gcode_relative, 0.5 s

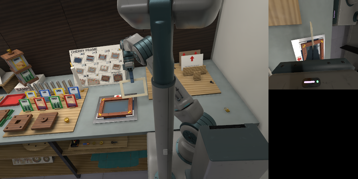R 469 293 163, -47 -6 -88, -88 -3 47, 1. Base. Camera -361 178 768, 77 10 -63, 3 -99 -13

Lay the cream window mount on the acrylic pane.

G91 G1 X-56.2 Y109.0 Z-19.8 A-0.2 B5.7 C0.2 S0.4
